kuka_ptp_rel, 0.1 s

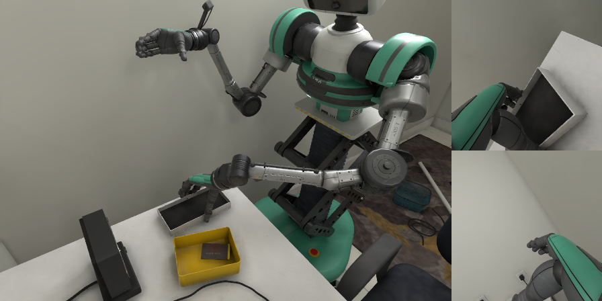R joints 36 8 5 126 30 -62 62, 582 -161 427, 59 79 -16, 80 -53 28, 96, tips 15 -12 123, 21 106 124, 4 106 125, -13 107 122, -28 104 102. L joints 61 30 -65 80 73 -45 -62, 599 27 19, 45 0 -89, 1 100 0, 96, tips 15 12 123, 21 -105 124, 4 -96 126, -13 -96 122, -27 -93 108. Torso joints 217. Camera 862 578 667, -44 -67 -59, -84 54 1

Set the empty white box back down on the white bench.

L: GRIP(84.7)
L: SET_thumb({thumb_x 0.0, thumb_y 5.1, thumb_z -1.0})
L: SET_index({index_x 0.0, index_y -2.3, index_z -0.1})
L: SET_middle({middle_x 0.0, middle_y -3.0, middle_z 0.0})
L: SET_ring({ring_x 0.0, ring_y -2.0, ring_z 0.0})
